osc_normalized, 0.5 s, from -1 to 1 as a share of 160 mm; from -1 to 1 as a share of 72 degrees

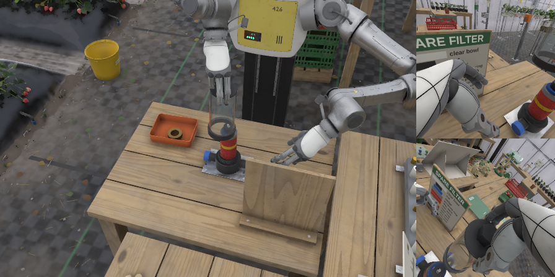R 604 -33 409, 1 0 -100, 95 32 1, 73, tips 11 6 134, 26 95 135, 7 94 135, -11 47 60. L 603 170 202, -16 -62 -76, -97 26 0, 85, tips 10 0 134, 25 -101 136, 7 -101 135, -11 -44 71. Base. Camera 1483 216 1186, -65 -22 -73, -30 95 -2

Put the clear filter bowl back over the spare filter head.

[-0.291, 0.035, -0.012, -0.001, -0.002, 0.076, -0.11, -0.006, -0.011, 0.006, 0.000, 0.000, 0.000, 0.000, 0.000, 0.000, 0.000, 0.000, 0.000, 0.000, 0.000, 0.000, 0.000, 0.000, 0.000, -0.64, 0.000, 0.000, 0.000, 0.000, 0.000, 0.000, 0.000, 0.000, 0.000, 0.000, 0.000, 0.000, 0.000, 0.000, 0.000]
